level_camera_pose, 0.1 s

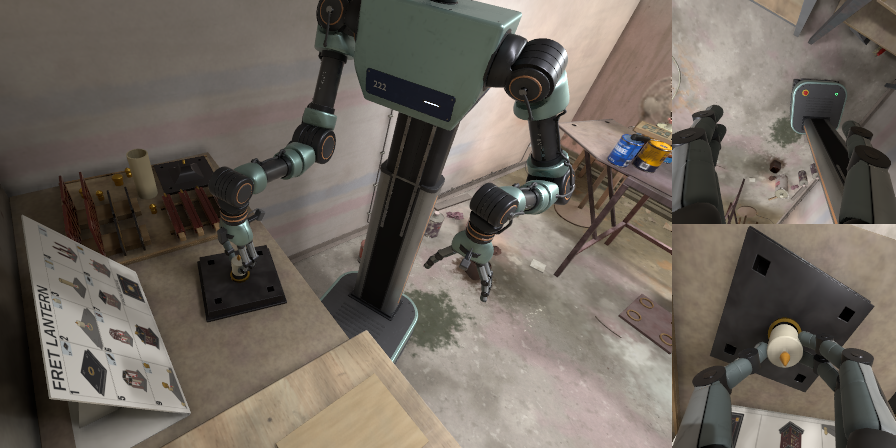R -167 735 645, 0 100 0, 78 0 -63, 29, tips 0 -24 145, 12 23 147, -12 22 147. L 372 684 596, 0 100 0, -84 0 55, 126, tips 0 75 145, 12 -74 147, -12 -74 147. Base. Camera 1669, 7 67 74, 99 -11 0
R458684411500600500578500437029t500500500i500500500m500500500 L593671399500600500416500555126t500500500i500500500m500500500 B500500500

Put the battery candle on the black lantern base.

R458684411500600500578500437014t500510496i500491498m500493498
